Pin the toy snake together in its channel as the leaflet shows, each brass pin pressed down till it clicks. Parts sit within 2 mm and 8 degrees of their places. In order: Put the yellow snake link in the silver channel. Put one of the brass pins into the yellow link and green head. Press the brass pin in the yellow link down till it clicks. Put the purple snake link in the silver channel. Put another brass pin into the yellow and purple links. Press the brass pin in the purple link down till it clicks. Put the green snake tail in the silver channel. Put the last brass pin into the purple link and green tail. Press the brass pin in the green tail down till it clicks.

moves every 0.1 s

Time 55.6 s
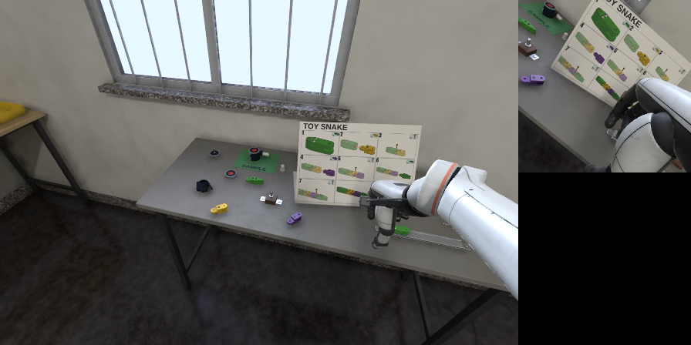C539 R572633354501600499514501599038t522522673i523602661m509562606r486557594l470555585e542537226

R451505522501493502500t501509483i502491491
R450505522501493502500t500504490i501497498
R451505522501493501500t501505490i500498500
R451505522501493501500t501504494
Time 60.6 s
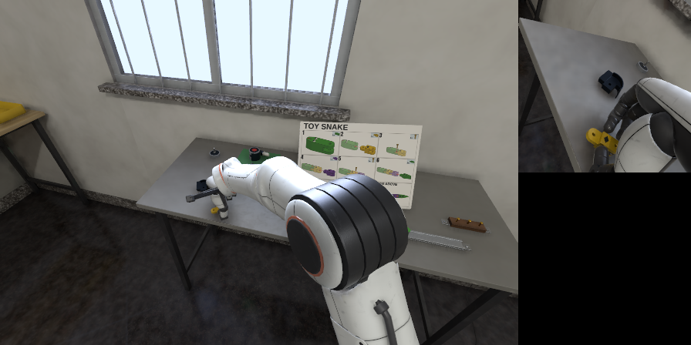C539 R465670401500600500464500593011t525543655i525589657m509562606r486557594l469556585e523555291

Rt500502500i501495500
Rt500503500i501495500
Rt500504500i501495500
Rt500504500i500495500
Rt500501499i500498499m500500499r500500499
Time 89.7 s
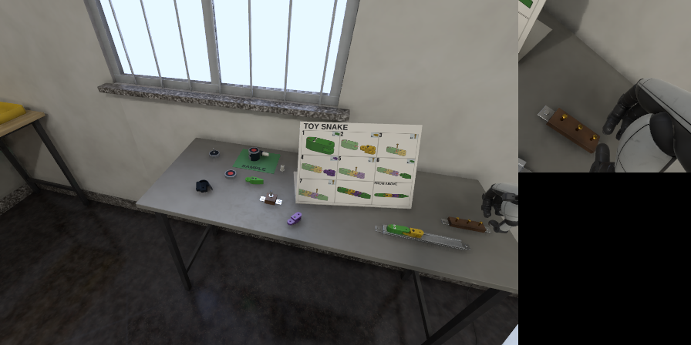C539 R685659379505600499527500596006t524547654i525587657m509562605r486557594l469555585e600567284

hold
hold
hold
R498498499
hold
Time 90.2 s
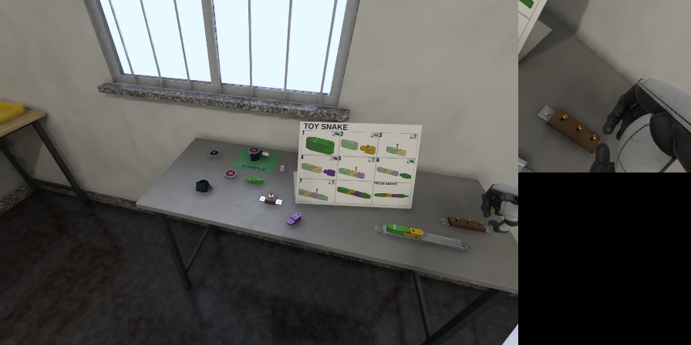C539 R684658379506600499527500596006t524547654i525587657m509562605r486557594l469555585e600566284

hold
hold
R500503503
R500507506
R500511508499500500500
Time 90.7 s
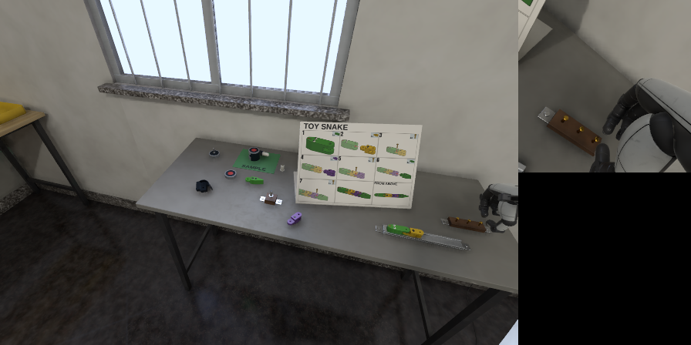C539 R685661381505600499527500596006t524547654i525587657m509562605r486557594l469555585e600568285

R501512508
R501511506
R500509502
R499503500
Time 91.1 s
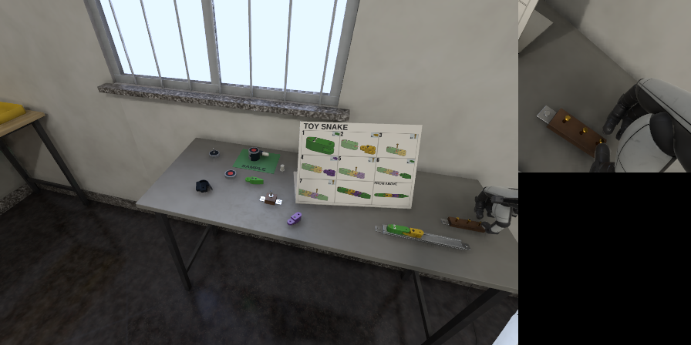C539 R685666383505600498527501596006t524547654i525587657m509562605r486557594l469555585e602571287

hold
hold
Rt500503500i500497500
Rt500505500i500495500
Ri501494500
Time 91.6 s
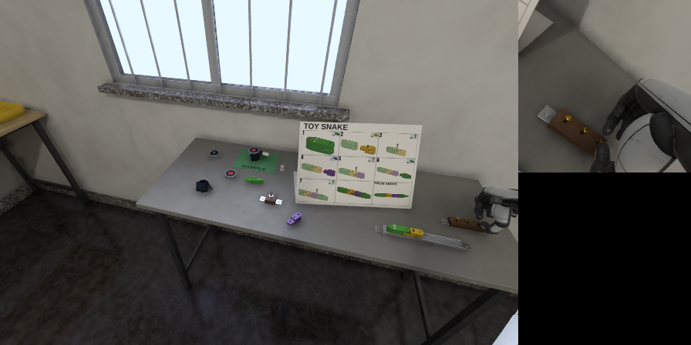C539 R685666383506600498527500596002t525549654i525584657m509562605r486557594l469555585e602571287

Rt500503500i501494499
Rt500503500i501494499
Ri500495500
Rt500503500i500495500
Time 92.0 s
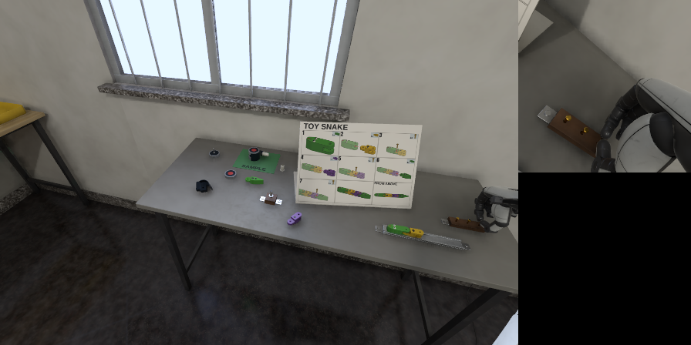C539 R685666383506600498527500596000t525553655i526577657m509562605r486557594l469555585e602571287

Rt500499500i499500500
Rt500501499i500498499m500500499r500500499l501500499
Rt500502498i500498498m500500496r500500496l501501496
Rt500503499i500497499m500499495
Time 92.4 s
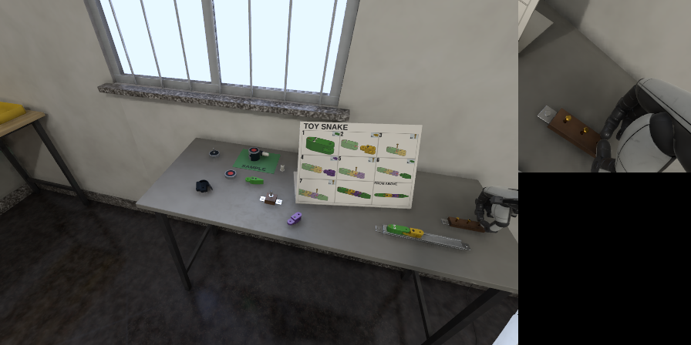C539 R685666383506600498527500596000t524553655i526576656m509562604r486557593l470556583e602571287

Rm500500495r500500496l501500496
Rm500500495r500500496l500501497
Rm500500496r500500496l500501497
Rm500500496r500501496l500501497
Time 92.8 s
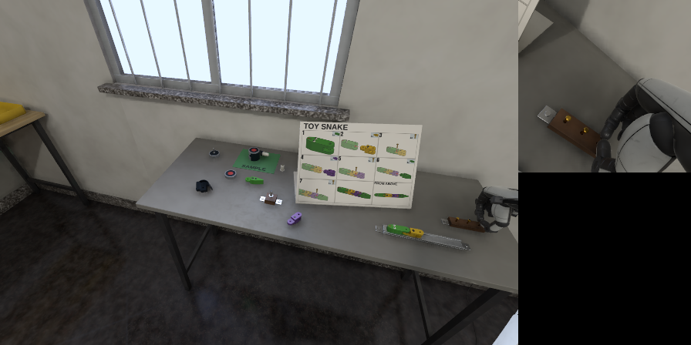C539 R685666383506600498527500596000t524553655i526576657m509562597r486557587l470557579e602571287

hold
R499494499
R499488499m500501499r499502499l500500499
R500483500
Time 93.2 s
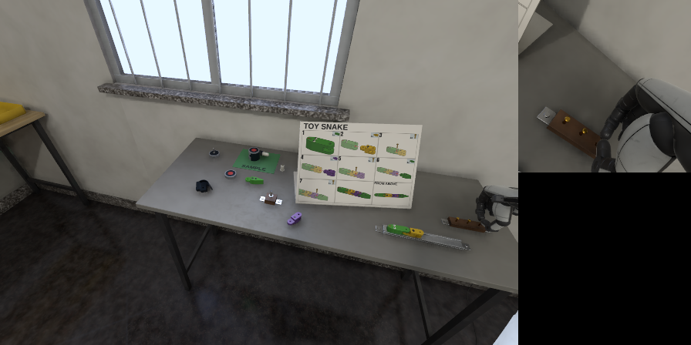C539 R685664383505600498527500596000t524553655i526576657m509562595r486558584l469558577e601570286

R500481500
R499483500
R497487499
R491489499
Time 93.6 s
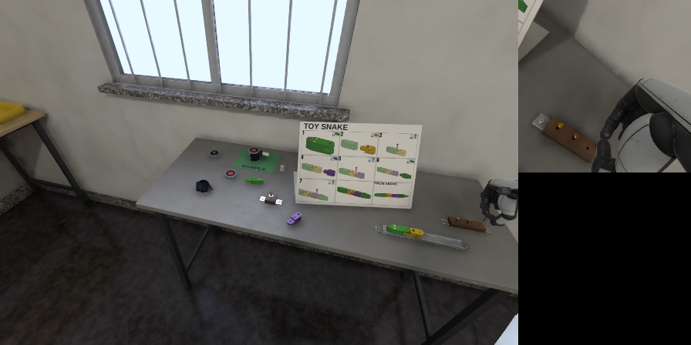C539 R685657383506600498527500596000t524553655i526576657m509563594r485559584l469558576e600569286

R482489498
R467492496500500501500
R454496494
R447499494500500501500
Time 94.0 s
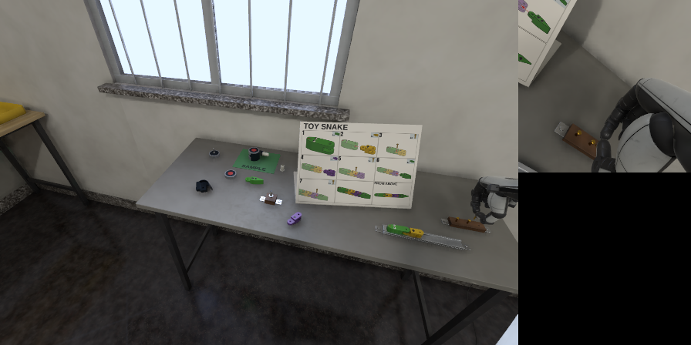C539 R672654382505600499527500596000t524553655i526576657m509563594r485559584l469558576e592559282

R445499494
R443500494500499502500
R444499494
R444500494500500503500
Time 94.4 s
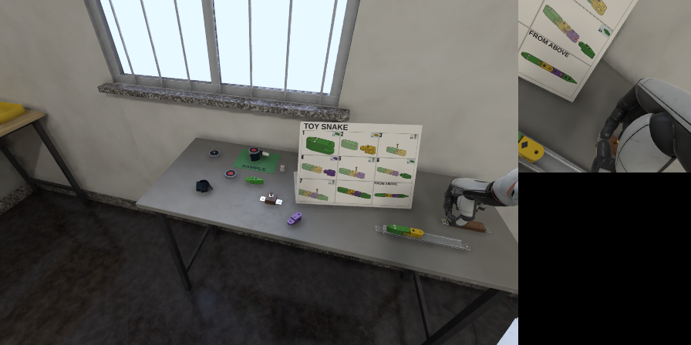C539 R648654380504600500527499596000t524553655i526576657m509563594r485559584l469558576e578548276

R444500494
R448500494
R453501495500499502500
R467505496
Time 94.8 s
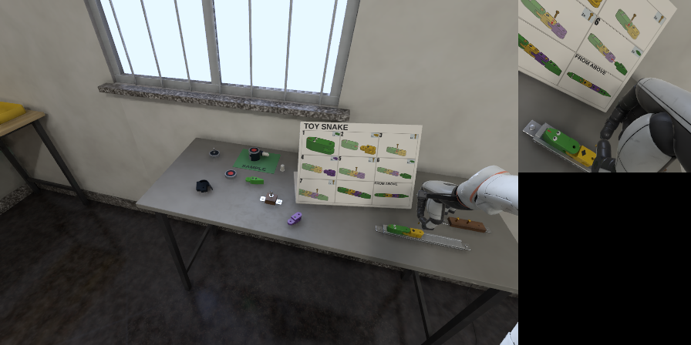C539 R625654377502600500527499596000t524554655i526576657m509563594r485559584l469558576e567542269

R480509497
R491507499499500502500
hold
hold
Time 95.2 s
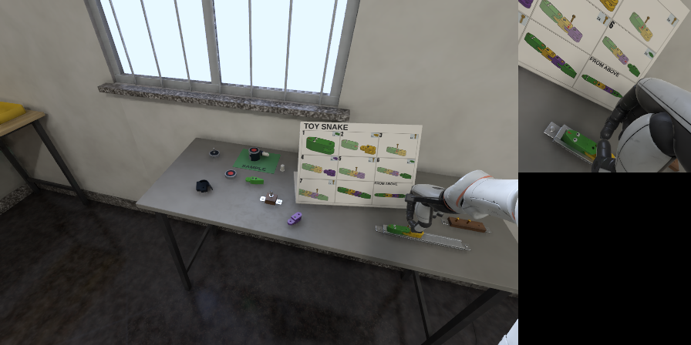C539 R620657377501600500527500596000t524554655i526576657m509563594r485559584l469558576e566542269

hold
hold
hold
R501499499
hold
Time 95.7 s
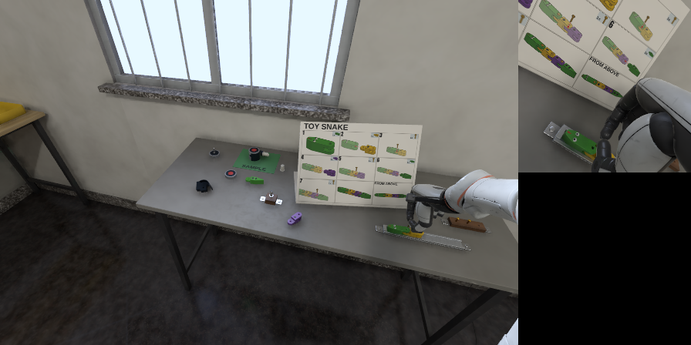C539 R620657377500600499527501596000t524554655i526576657m509563594r485559584l469558576e566542269

hold
hold
R500500499501500500500
R499501499
R499503498
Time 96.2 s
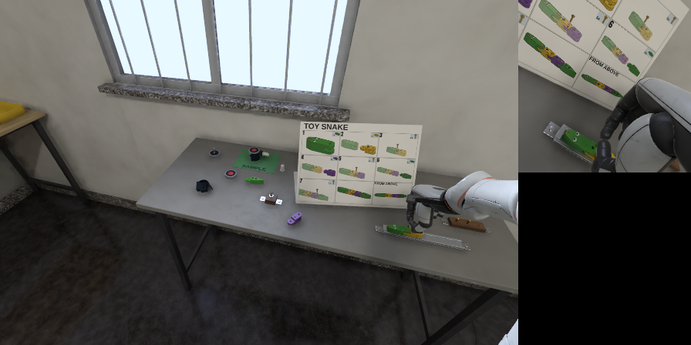C539 R620658377500600500527500596000t524554655i526576657m509563594r485559584l469558576e566542269

R499504499
R500505499
R500504499
R500504499
